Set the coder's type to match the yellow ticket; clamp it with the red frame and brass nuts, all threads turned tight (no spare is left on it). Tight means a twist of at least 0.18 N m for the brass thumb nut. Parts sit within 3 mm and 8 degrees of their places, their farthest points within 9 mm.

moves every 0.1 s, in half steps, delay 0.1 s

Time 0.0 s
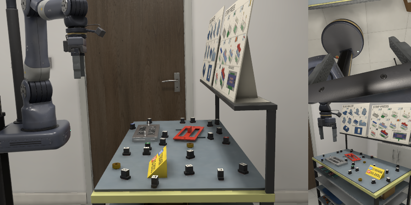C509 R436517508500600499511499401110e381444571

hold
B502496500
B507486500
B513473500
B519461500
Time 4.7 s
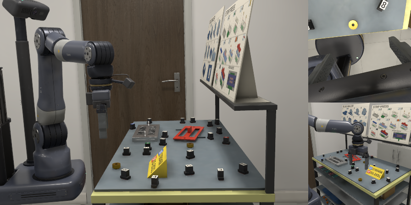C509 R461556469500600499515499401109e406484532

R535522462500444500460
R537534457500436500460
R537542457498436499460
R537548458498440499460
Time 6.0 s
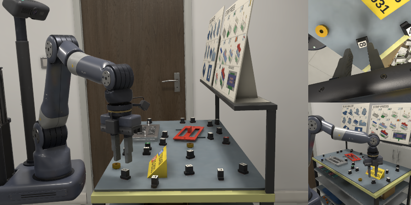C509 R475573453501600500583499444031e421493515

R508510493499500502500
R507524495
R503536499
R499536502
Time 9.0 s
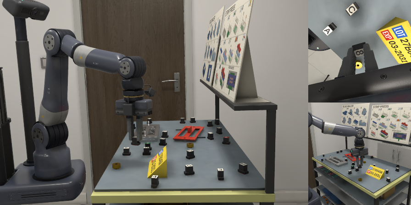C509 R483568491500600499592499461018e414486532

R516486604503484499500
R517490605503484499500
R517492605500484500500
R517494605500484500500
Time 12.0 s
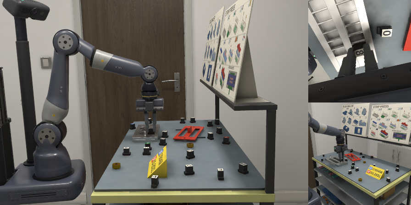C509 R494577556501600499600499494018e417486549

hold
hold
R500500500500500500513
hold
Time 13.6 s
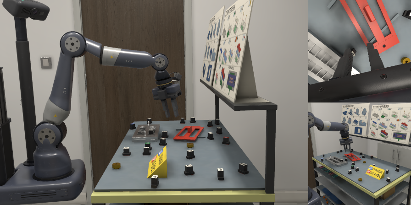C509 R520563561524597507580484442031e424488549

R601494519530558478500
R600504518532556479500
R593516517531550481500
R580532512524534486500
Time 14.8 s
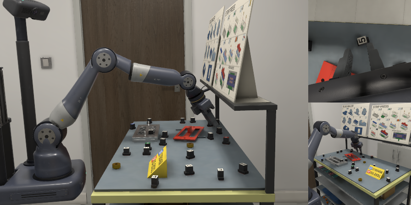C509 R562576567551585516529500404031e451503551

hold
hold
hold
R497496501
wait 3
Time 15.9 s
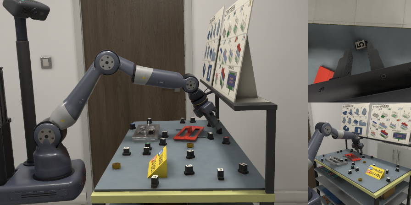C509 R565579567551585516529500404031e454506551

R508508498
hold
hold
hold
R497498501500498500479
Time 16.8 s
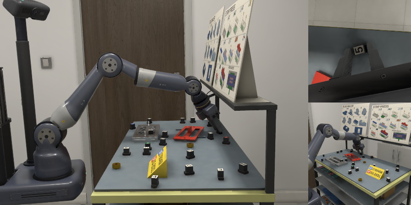C509 R567581567551585516530500405031e456508551

hold
hold
hold
R496496500
R486484501
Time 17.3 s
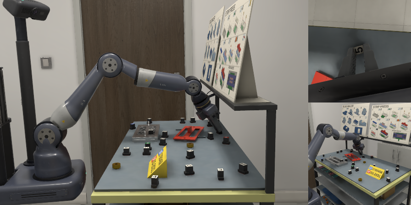C509 R567581567551585516530500405018e456508551

R472470501
R459458500
R452452501
R446446502
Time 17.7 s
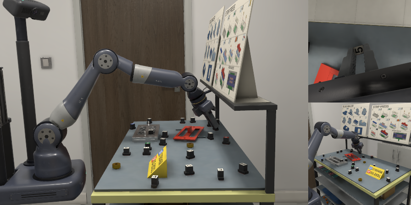C509 R562576567551584516530500405018e451503551

R446446502501504503500
R444446499502518508500
R441452495504532514500
R437464495506548519500
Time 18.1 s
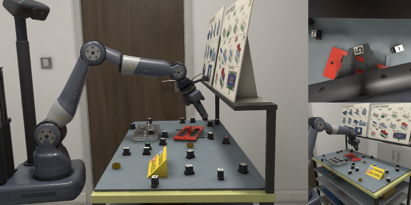C509 R551565567550586514525501403018e439495551

R433478493504558523500
R432486490502564522500
R432492490501568519500
R431496492499568515500
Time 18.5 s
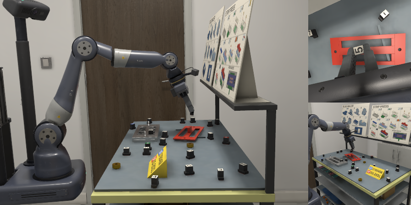C509 R536559566539592498483505402018e431491553

R431500492498568512500
R430502491495570509500
R431506489492570507500
R431510489487570502500
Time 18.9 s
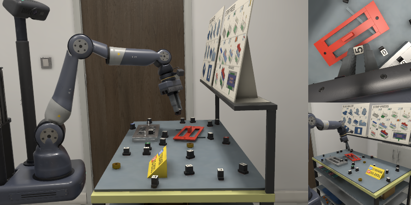C509 R522559564525595480437501422018e427489555

R431514492487568499500
R431518492484568496500
R434520491483566493500
R437524490482560492500
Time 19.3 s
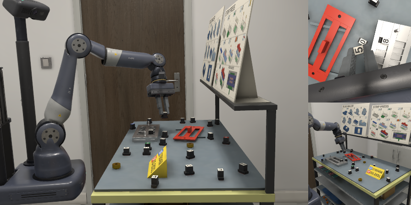C509 R507562562510592462407495464018e424489557

R443528492481554489500
R460532494486538492500
R476530498491522495500
R489518499
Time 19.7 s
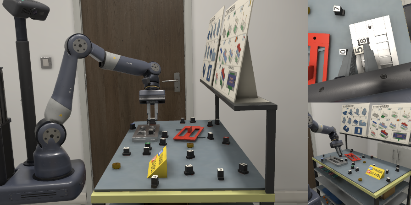C509 R496568561499586449400500502018e424489560

R496506498
hold
hold
hold
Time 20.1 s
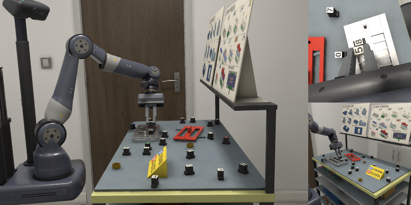C509 R494571561497585447400500505018e425489560

hold
hold
R501500498
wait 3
R498514499
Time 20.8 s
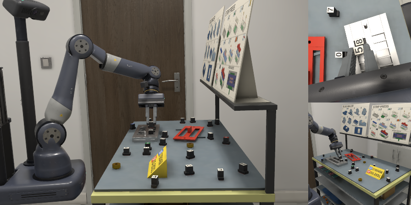C509 R495571561498585447400500505018e425489560

R499528497
R499524497
hold
hold
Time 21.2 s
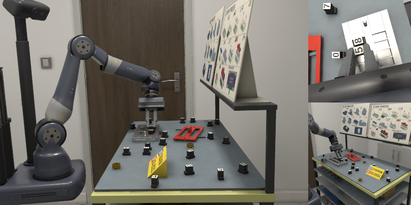C509 R495576561498585447400500505018e426490561

hold
R498500499501502498500
R498502499
R499506497
R499510497
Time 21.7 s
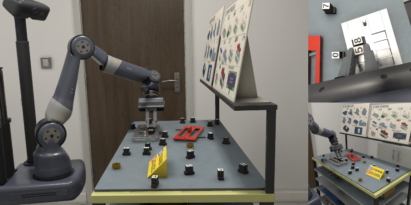C509 R495576561498585448400501506018e426490561

R498510499
R498510499
R498508499
R498504499
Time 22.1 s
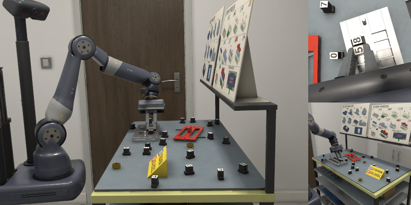C509 R495578561498585447400501506018e427490561

hold
hold
R498500499500500500513
hold
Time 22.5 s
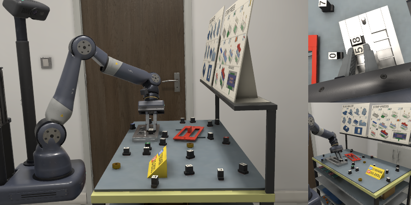C509 R494579561498585448400501506018e427490561

hold
hold
R499490497502500501500
R500472491502498501500
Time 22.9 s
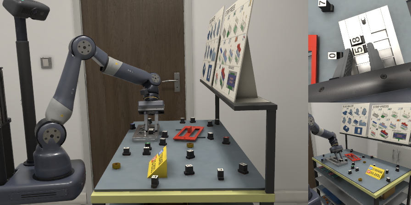C509 R494579561498585447400501506031e427490561

R500460475503494504500
R500460445507484508500
R501466419512476511500
R501472402513474514500
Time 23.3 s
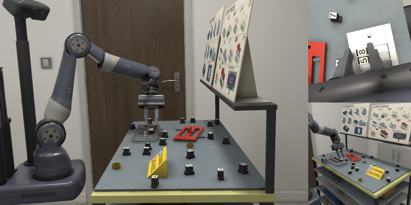C509 R495571553498587451400496498031e423488557

R500478397515472515500
R501482394515470515500
R501486394514468512500
R502490396512468511500
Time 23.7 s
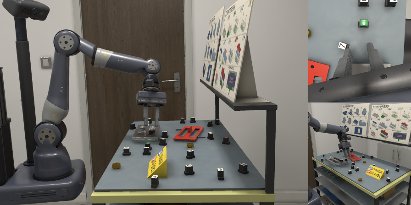C509 R495567530498592460404487475031e417486549

R501490398512468511500
R502492396512468511500
R501496394513466509500
R500498395513466509500
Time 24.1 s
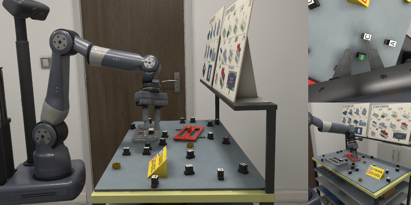C509 R496565507499595469414483452031e416486542

R501500398513468509500
R501502398514468508500
R502504396512466507500
R501508394513466505500
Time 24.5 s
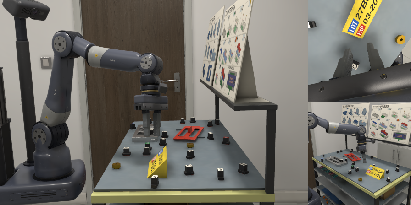C509 R496565485499598479429485431031e421488534

R501510398513466505500
R501512398511466504500
R501512398512466502500
R502510396512466502500
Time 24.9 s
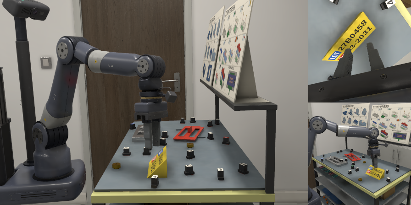C509 R496568462500599489450490414031e429494520

R502512401511468501500
R502522414509472500500
R499530431509476500500
R500532459504486500500
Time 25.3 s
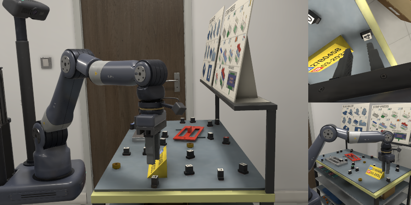C509 R497572442500600498471498404031e436505504

R499526481501494498500
R500512496
hold
hold
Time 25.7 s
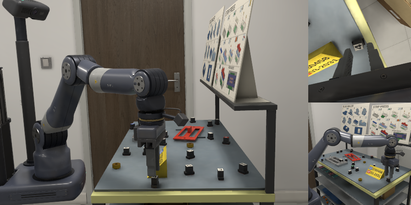C509 R497576437501600500475500403031e438510499

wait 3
R498500504
hold
R498498504
hold
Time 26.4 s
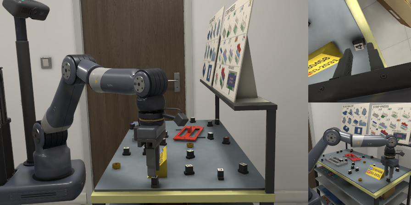C509 R497576438501600499475500403031e438510499

hold
R499512502
R499526502
R500528500
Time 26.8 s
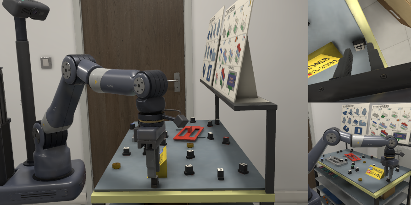C509 R497578438500600500475500403031e438510499

R499520502
R499510502
hold
hold
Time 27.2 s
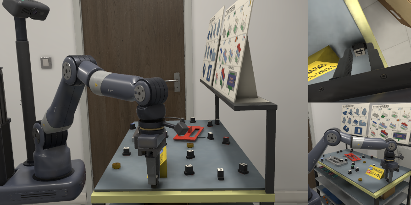C509 R497582438501600499475500403031e439511499

R497498501500500500479
hold
hold
hold
hold
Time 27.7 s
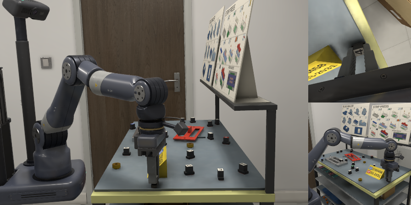C509 R497582438501600500475500403018e439511499

hold
R500486504
R500464512500502500500
R499440522500506500500
R498420533500512500500
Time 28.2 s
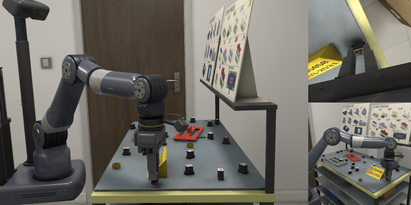C509 R497579439500600500475500403018e438510499

R498428554500518500500
R497462576500524500500
R498488595500528500500
R497496601502530501500
